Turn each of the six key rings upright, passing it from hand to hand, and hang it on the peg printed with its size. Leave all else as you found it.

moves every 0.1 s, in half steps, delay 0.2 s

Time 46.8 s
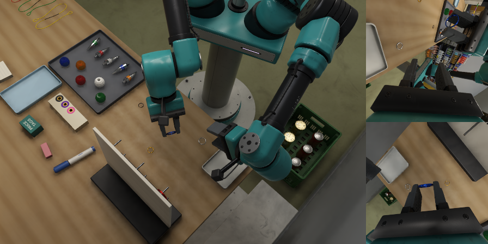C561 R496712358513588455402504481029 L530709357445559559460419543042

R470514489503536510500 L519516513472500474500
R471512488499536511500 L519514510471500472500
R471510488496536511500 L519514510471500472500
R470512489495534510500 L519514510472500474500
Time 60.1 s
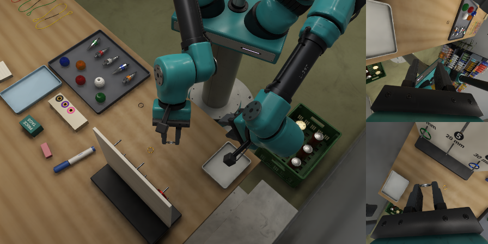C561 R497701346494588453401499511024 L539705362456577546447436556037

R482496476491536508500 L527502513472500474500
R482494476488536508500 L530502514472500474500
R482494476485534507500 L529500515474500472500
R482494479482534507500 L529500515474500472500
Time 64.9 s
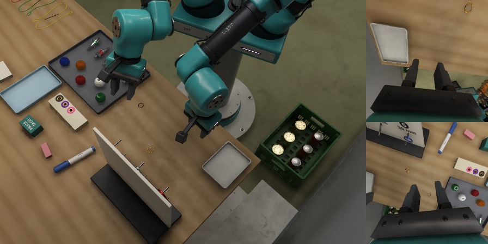C561 R462695384486592464403495524036 L515718363500600500432500573037

R471494549512484495500 L408540484
R483496530507490496500 L415544486
L426550487
L443546491
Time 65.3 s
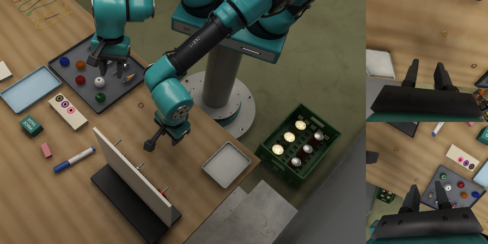C561 R454693397494596471401497510036 L495726360500600500432500573037

L464536494
L480524496
L492514497
hold
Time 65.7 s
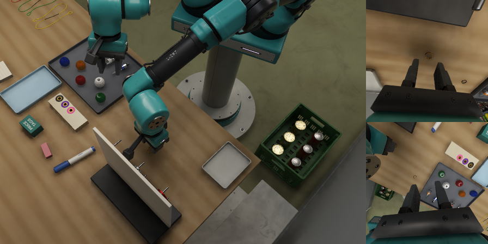C561 R454693398495596472400498509036 L484735358500600500432500573037

L500500500
hold
hold
hold
L500510500
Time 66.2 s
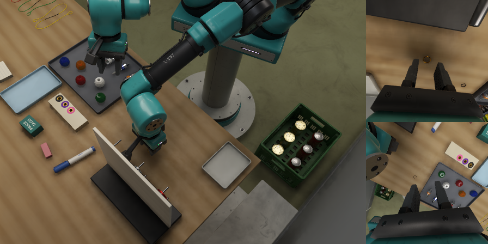C561 R454693398495596473400498509036 L483736358500600500432500573037

L499522498
L499532498
L499532498
L500524500
L500512500500500500463
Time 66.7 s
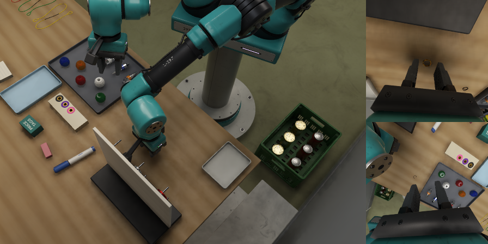C561 R454693398495596473400498509036 L483741358500600500432500573037

L500506500
L500504500
L500504500
hold
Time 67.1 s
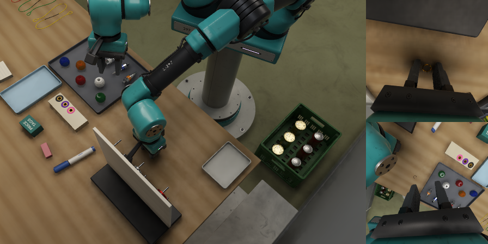C561 R454693398495596473400498509036 L483743358500600500432500573022

hold
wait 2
L500494500503500503500
L498482501506500508500
L503466503515500514500
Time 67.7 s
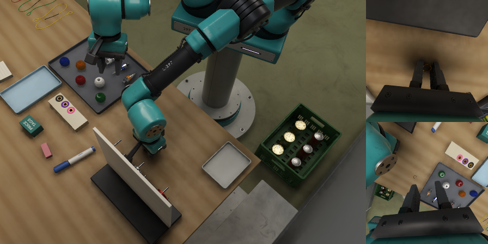C561 R454693398495596473400498509036 L483743358500600500432500573019

L508458503521500519500
R509502495497496500500 L515458503525500523500
R521504487494490500500 L521462503526500525500
R536508477492484497500 L525466505528500526500
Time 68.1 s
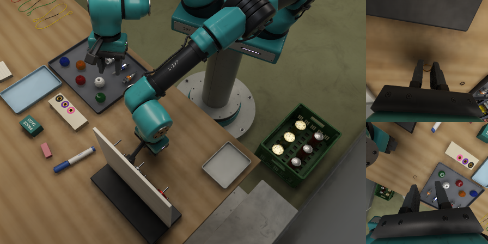C561 R454693398495596472400498509036 L484736359489599512432484572019

R546510471488480495500 L527470504528502526500
R559512465485474495500 L527470504528502526500
R567514461484470493500 L529470504528500526500
R570516459482470492500 L528470502529500525500
